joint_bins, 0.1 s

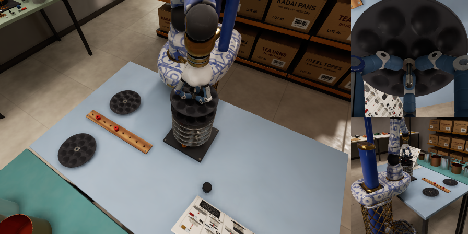R joints -31 7 5 121 -1 53 -94, 344 208 1049, -1 0 -100, -65 76 0, 17, tips 0 -18 132, 15 8 133, -12 7 132. Torso joints 582. Base. Camera 721 378 1515, -48 -32 -82, -52 85 -3

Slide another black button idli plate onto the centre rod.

128 131 128 130 128 123 128 5 128 128 128 128 128 128 128 128 128 128 128 128 128
